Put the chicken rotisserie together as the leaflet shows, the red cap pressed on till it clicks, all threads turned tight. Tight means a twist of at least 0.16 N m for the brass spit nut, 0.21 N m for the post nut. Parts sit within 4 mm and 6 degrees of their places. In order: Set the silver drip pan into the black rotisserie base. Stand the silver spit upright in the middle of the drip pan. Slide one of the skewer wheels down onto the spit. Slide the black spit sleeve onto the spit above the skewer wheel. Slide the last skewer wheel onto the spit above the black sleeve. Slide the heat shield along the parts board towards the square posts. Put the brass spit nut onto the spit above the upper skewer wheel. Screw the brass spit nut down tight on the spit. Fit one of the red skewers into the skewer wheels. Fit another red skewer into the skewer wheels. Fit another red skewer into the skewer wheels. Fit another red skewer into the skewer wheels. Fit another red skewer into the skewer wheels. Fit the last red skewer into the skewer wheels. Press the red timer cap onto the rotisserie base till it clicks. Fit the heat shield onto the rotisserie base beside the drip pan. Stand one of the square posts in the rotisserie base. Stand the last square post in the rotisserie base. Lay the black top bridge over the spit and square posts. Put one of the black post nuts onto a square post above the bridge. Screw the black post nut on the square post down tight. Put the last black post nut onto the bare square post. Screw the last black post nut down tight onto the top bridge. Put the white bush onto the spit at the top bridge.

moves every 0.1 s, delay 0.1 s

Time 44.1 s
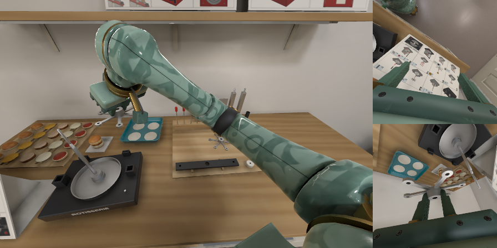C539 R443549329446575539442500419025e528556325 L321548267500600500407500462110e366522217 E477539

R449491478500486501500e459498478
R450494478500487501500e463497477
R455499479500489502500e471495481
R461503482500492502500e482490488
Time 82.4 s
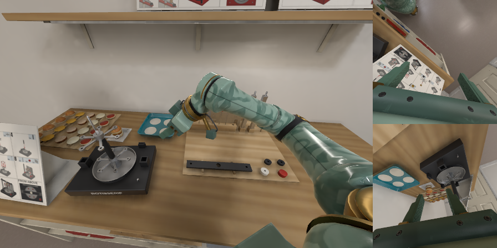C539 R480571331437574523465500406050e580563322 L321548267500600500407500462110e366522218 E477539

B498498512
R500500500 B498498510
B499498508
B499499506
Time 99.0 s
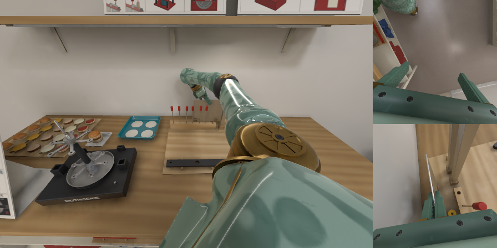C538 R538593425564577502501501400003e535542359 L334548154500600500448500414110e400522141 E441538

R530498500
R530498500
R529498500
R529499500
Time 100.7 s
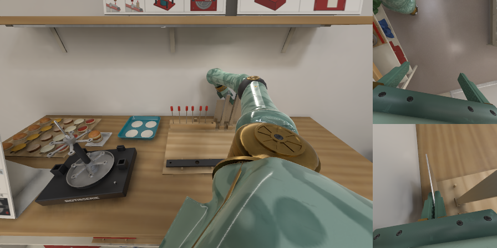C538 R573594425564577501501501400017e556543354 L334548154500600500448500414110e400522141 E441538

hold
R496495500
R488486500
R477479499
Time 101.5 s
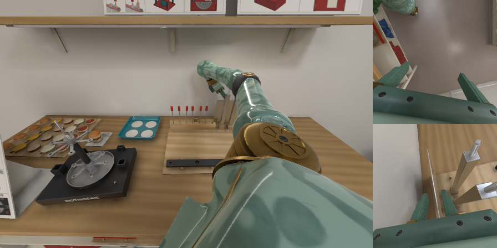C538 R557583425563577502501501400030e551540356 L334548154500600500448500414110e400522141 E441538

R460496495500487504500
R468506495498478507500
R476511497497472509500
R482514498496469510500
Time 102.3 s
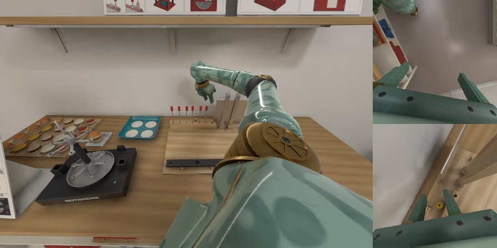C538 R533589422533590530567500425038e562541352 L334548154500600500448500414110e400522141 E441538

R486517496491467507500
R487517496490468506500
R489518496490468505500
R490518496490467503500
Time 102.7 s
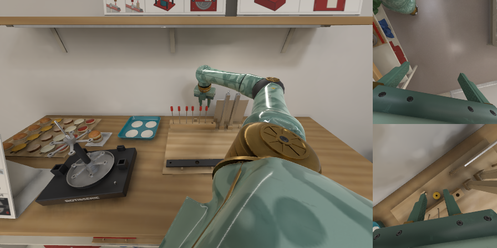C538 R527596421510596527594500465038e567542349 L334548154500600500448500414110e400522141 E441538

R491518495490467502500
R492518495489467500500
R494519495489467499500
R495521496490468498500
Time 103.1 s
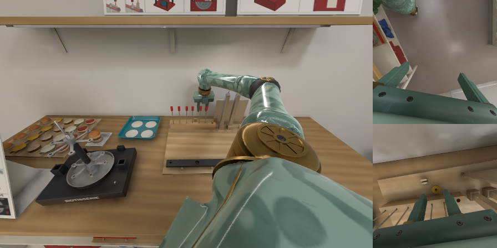C538 R523604419498599513599500513038e565542351 L334548154500600500448500414110e400522141 E441538

R496525496491469497500
R498526497493477497500
R500529499497488498500
R501501504501503501500
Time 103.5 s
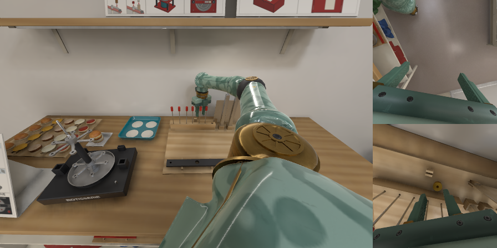C537 R521610418500600499587501549038e556543357 L334549155500600500448500414110e400522143 E441538

R500503507501501502500
hold
hold
hold
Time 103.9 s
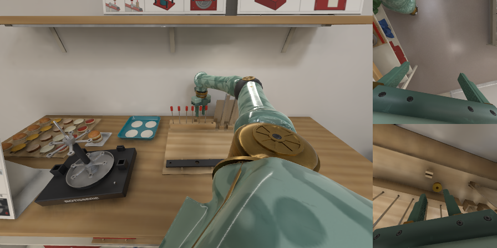C538 R521611417500600497587501549038e553543355 L334548154500600500448500415110e400522140 E441538

hold
R501490500502502500500
R501482500503504500500
R501483500502509500500
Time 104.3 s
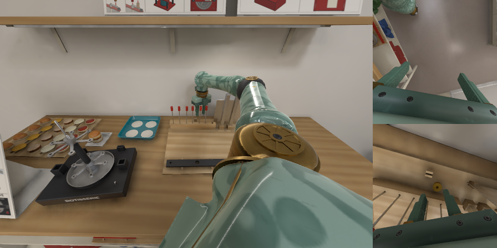C538 R521609417500600500588500547038e555543355 L334548154500600500448500414110e400522141 E441538

R501489500501514501500
R502495501500517501500
R503499502500518500500
R503500502500518500500
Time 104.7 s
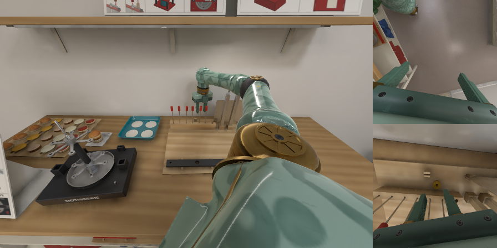C538 R522605418499600501596501528038e558542354 L334548154500600500448500414110e400522141 E441538

R502499501500518500500
R502499501500518500500
R502500502500518500500
R503500502500518500500
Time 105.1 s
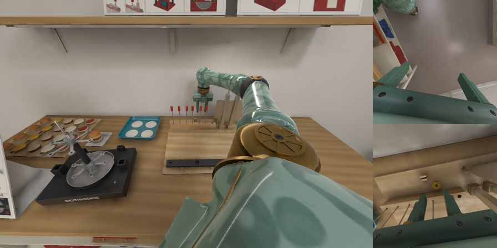C538 R523604418499600501600501501038e557542354 L334548154500600500448500414110e400522141 E441538

R503500502500518501500
R503500502500518501500
R503500501499518500500
R502500501499516500500
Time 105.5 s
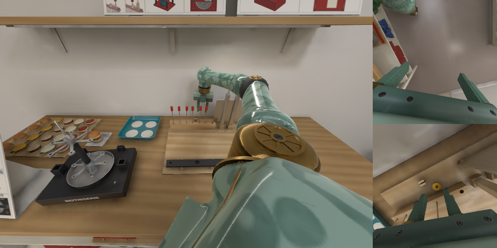C538 R524605419499600501597501474038e557542354 L334548154500600500448500414110e400522141 E441538

R502500501500513500500
R501499501500507500500
R501499500500502500500
hold
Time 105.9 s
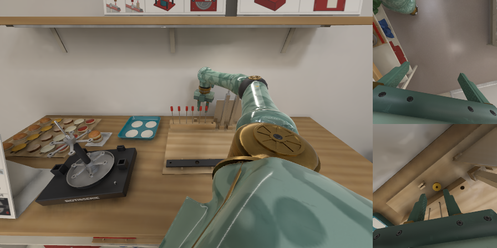C538 R524605420499600501591501459038e557542354 L334548154500600500448500414110e400522141 E441538

hold
R500508500499500500500
R500516499497501501500
R500520498496501502500
R500521497496500502500
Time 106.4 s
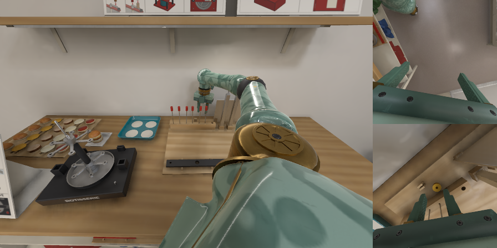C538 R524608420498600499591501458038e555543355 L334548154500600500448500414110e400522141 E441538

R499521496496499502500
R498520495497498501500
R498517495497497501500
R499514496497497501500e491502502
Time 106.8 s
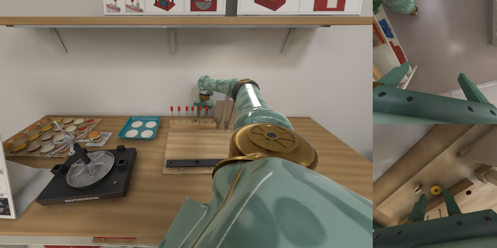C538 R524617418496600493591501459038e551546356 L334548154500600500448500414110e400522141 E441538

R499508497498498501500
R499502499
hold
hold
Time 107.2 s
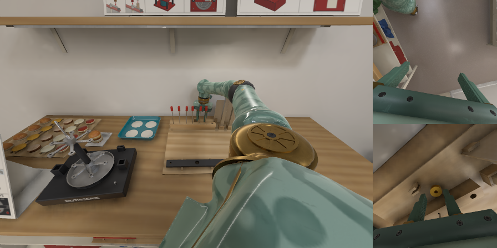C538 R523622417495599490593501462038e549547357 L334548154500600500448500414110e400522141 E441538

R500508498499497500500
R500516496498494501500
R500518497
R501515498500497500500
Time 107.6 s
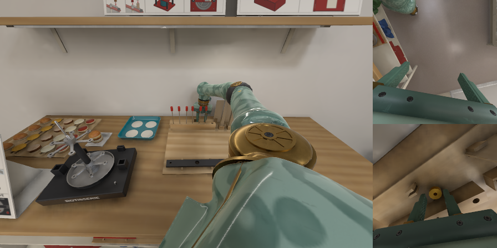C538 R523626416495599488594501467038e547548357 L334548154500600500448500414110e400522141 E441538

R501509499
hold
hold
R500499499500500500462
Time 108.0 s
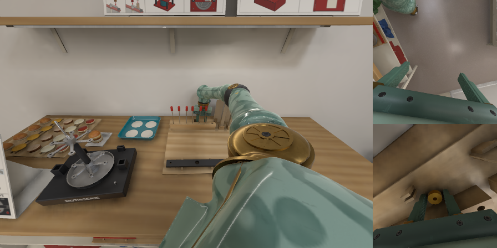C538 R523629416495599488595501469038e546550357 L334548154500600500448500414110e400522141 E441538

hold
hold
hold
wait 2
R500489502500502500500
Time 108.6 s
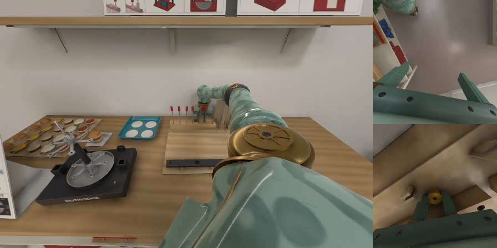C538 R523629415495599488595501469028e546550357 L334548154500600500448500414110e400522141 E441538

R500479503501504500500
R502474505502507499500
R503472506504508499500
R503471507505506498500
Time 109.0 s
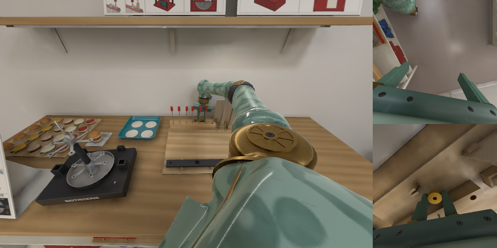C538 R523621417496599490592500462028e549547357 L334548154500600500448500414110e400522141 E441538

R503471506505503498500
R502471505505500498500
R500470503505499498500
R494467502503499498500
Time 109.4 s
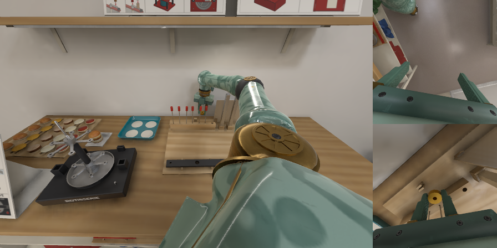C538 R524608420498600499591501459028e554543355 L334548154500600500448500414110e400522141 E441538

R488464501502499499500
R479462495
R473463486
R469469475
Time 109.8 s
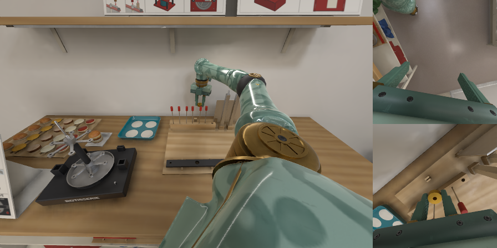C538 R518592419499600502591501460028e555541355 L334548154500600500448500414110e400522141 E441538

R467476466
R466483460498499500500
R466487457497498500500
R465489457497497501500
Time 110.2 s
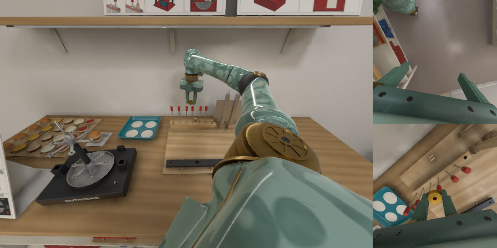C538 R503583404500600501592501460028e556539354 L334548154500600500448500414110e400522141 E441538

R465489457497497501500e494493502 Le501500500
R464489457497497501500
R462488458497496501500
R461488460497496501500
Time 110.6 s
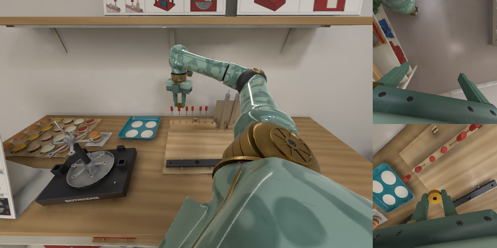C538 R488578387499600499593501464028e554537355 L334548154500600500448500414110e400522141 E441538

R460486462497496501500
R459484464497496501500
R458483467497497501500
R457482469498497501500
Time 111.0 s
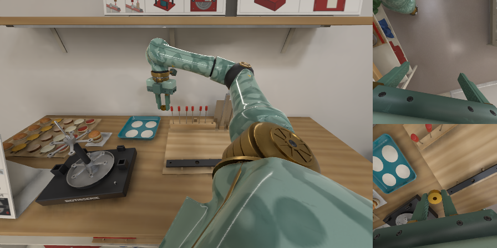C538 R471571371498600496595501470028e543533358 L334548154500600500448500414110e400522141 E441538

R456481471498496501500e461480499
R456480474498496501500
R455478476498497501500
R454478478498497501500
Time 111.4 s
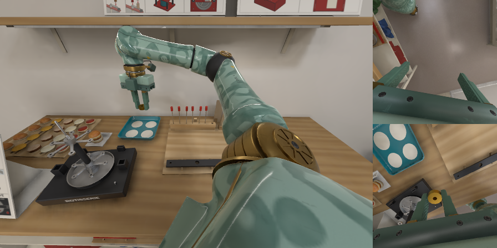C538 R452563360498600493597500475028e526525358 L334548154500600500448500414110e400522141 E441538

R453478480498497501500
R453478482498497501500
R453479482499496501500
R452481480499496501500
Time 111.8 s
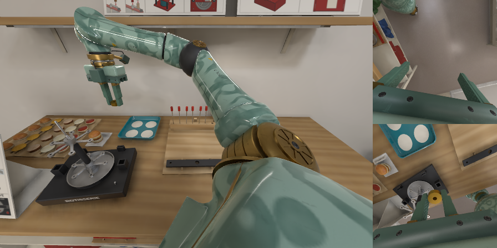C538 R431554351498599489598500479028e505518352 L334548154500600500448500414110e400522141 E441538

R453484478499497501500
R455489473499498501500
R458493468
R465498466 L501499500
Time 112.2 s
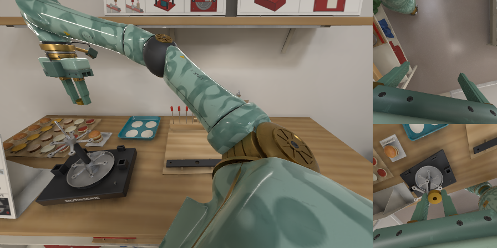C538 R411548341498599487599500484028e484514339 L334548154500600500448500414110e400522141 E441538

R473502466
R483503473
R490503482e490506491
R496501491e493505496
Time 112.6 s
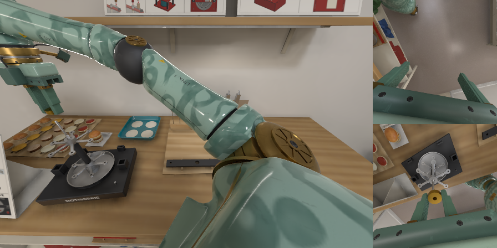C538 R400549328498599488599500484028e472514327 L334548154500600500448500414110e400522141 E441538

hold
R500499500
hold
R501501500
R501509500
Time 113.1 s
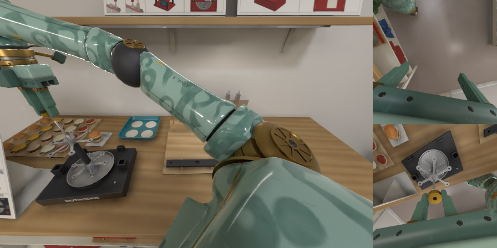C538 R399549326497599487599501483028e470516326 L334548154500600500448500414110e400522141 E441538

R500516500
R500515500
R500510500
R501504500
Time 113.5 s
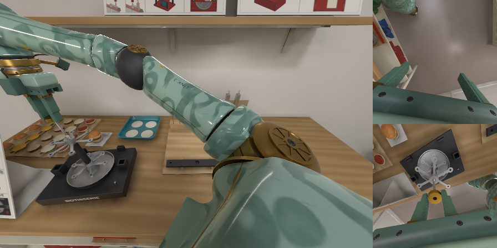C538 R399554326497599487599500484028e471518328 L334548154500600500448500414110e400522141 E441538

R501501500
hold
hold
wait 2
R501500500
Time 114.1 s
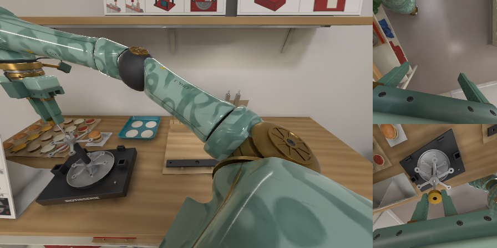C538 R399556326497599487599501484028e471519329 L334548154500600500448500414110e400522141 E441538

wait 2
R501499500
hold
R501501500
R501511500
R501523500
R500527500
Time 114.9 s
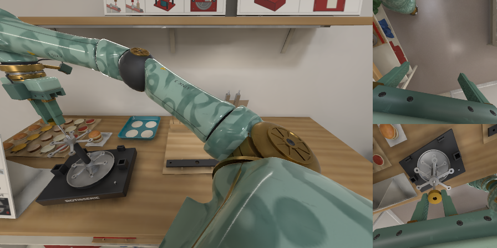C538 R399558326497599488599501484028e471520330 L334548154500600500448500414110e400522141 E441538

R500526500
R501519500
R501512500
R501509500
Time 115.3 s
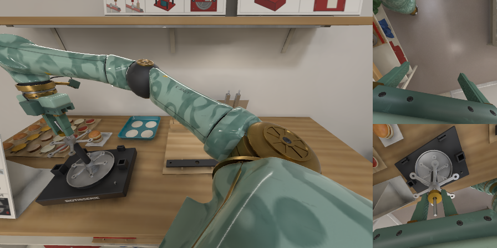C538 R399569326497599487599500484028e473526333 L334548154500600500448500414110e400522141 E441538

R501508500
R500504500
hold
hold
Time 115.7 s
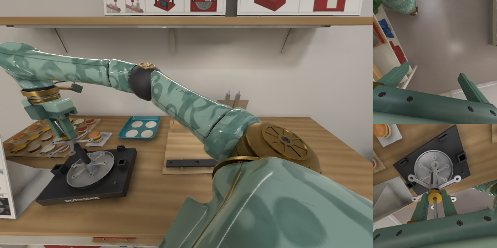C538 R399571327497599487599501484028e473528334 L334548154500600500448500414110e400522141 E441538

hold
R501502500500500500511
hold
hold
hold
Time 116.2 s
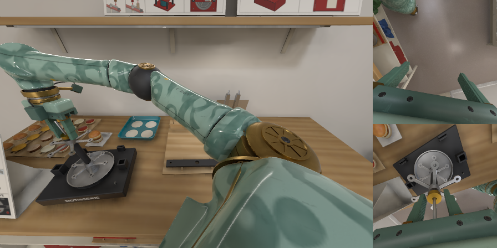C538 R399572326497599487599500483039e473528334 L334548154500600500448500414110e400522141 E441538

R501498500502500500500
R501498500506500499500
R500498500508500498500
R500499501508500499500
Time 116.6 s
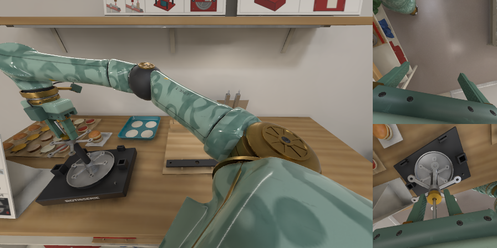C538 R400572327498600491599501484039e473528334 L334548154500600500448500414110e400522141 E441538

R500500501506500499500
hold
R501500500501500500500
hold
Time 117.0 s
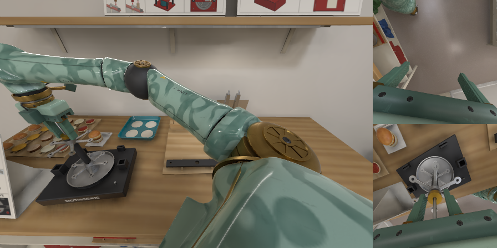C538 R399572327500600500599500484039e471527332 L334548154500600500448500414110e400522141 E441538

hold
R501499499500488500500
R501500499500473500500
R501500500500461500500
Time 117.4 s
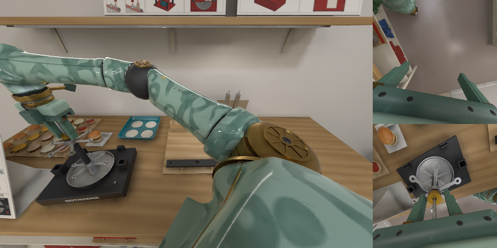C538 R400572327500600500600500490039e472527332 L334548154500600500448500414110e400522141 E441538

R500499500500454500500
R500500500500450500500
R501500500500449500500
R501500500500449500500e500508500
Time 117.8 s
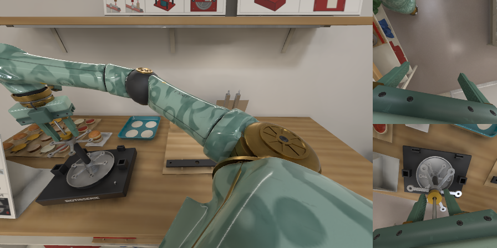C538 R399572327500600500585500553039e471531332 L334548154500600500448500414110e400522141 E441538

R501500500500449500500
R501499500500449500500
R501500499500449500500
R500500499500449501500
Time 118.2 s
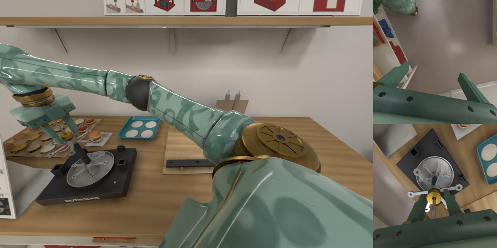C538 R400572327500600500525500597039e470535332 L334548154500600500448500414110e400522141 E441538

R501500500500451501500
R501499500500458500500
R501499501500467500500
R500500500500482500500
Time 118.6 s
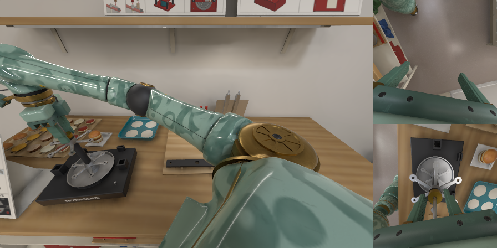C538 R400572327500600500456500590039e469540331 L334548154500600500448500414110e400522141 E441538

R500500500500494500500
hold
hold
R501499499500500500460
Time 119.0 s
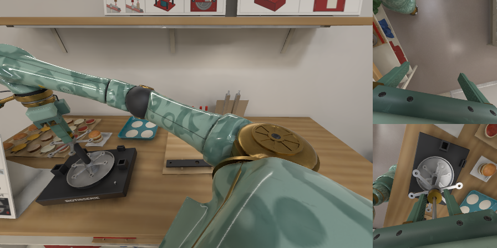C538 R400572327500600499442500581039e468541331 L334548154500600500448500414110e400522141 E441538

hold
hold
hold
R501500500500503500500
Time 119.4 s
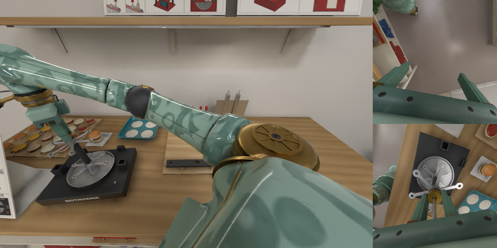C538 R400572327500600499442500581028e468541331 L334548154500600500448500414110e400522141 E441538

R501500500500514500500
R500500500500526500500
R500500500500539500500
R500500500500548500500
